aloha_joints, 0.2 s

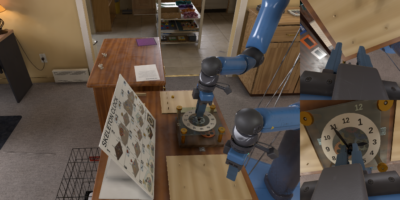R joints -39 11 97 -4 -104 37, 429 49 117, 11 0 -99, 1 -100 0, 12. L joints 23 -6 113 0 -107 -60, 367 340 92, 0 0 -100, -60 -80 0, 35. Torso joints 759. Base. Camera 645 834 752, 0 -81 -58, -100 2 -2
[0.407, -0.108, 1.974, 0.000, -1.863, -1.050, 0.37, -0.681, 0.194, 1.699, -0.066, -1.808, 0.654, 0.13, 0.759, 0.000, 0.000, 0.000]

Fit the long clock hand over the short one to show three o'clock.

[0.407, -0.108, 1.974, 0.000, -1.863, -1.050, 0.37, -0.682, 0.192, 1.685, -0.067, -1.792, 0.658, 0.00, 0.759, 0.000, 0.000, 0.000]
